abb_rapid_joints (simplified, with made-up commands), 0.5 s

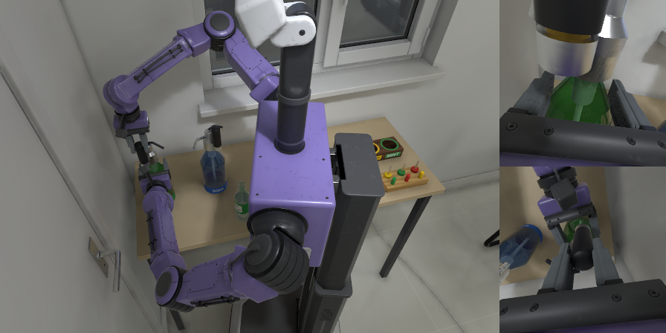R joints 130 41 50 101 -36 -89 146, 508 -203 323, 0 0 -100, 96 27 0, 28. L joints 49 3 98 71 -2 -1 51, 509 -257 184, 36 -92 -14, -93 -36 0, 73. Torso joints 834. Base. Camera 83 585 1075, 7 -69 -72, -100 -8 -2
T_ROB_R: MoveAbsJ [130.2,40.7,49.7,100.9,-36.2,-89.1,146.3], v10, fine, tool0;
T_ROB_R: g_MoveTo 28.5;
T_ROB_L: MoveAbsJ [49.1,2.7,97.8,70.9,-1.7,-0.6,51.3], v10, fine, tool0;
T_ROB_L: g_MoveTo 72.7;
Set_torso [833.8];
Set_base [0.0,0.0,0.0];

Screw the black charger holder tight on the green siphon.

T_ROB_R: MoveAbsJ [128.9,41.9,51.5,101.1,-37.3,-90.1,139.7], v20, fine, tool0;
T_ROB_R: g_MoveTo 40.5;
T_ROB_L: MoveAbsJ [49.0,2.6,97.8,70.7,-1.8,-0.4,51.3], v10, fine, tool0;
T_ROB_L: g_MoveTo 64.5;
Set_base [-0.2,0.0,0.0];
